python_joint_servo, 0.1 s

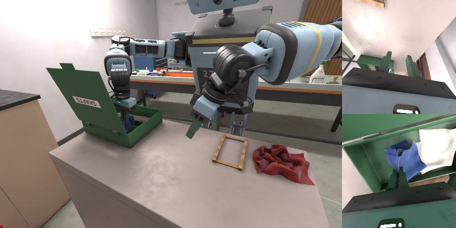R joints 131 56 -122 106 89 -74 48, 484 -349 77, 0 -10 -99, 0 -99 10, 4. L joints 127 22 -106 81 118 -60 140, 569 27 172, 0 -42 -91, 100 -1 0, 40. Torso joints 418. Base. Camera 943 169 420, -78 -45 -44, -48 88 -5
right.servo_j([2.286, 0.985, -2.127, 1.842, 1.560, -1.290, 0.830])
right.gripper.move(0.004)
left.servo_j([2.215, 0.384, -1.850, 1.405, 2.064, -1.055, 2.441])
left.gripper.move(0.040)
torso.move(0.418)
base.move(0.000, 0.000, 0.000)

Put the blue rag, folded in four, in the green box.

right.servo_j([2.262, 0.947, -2.130, 1.843, 1.538, -1.282, 0.876])
right.gripper.move(0.005)
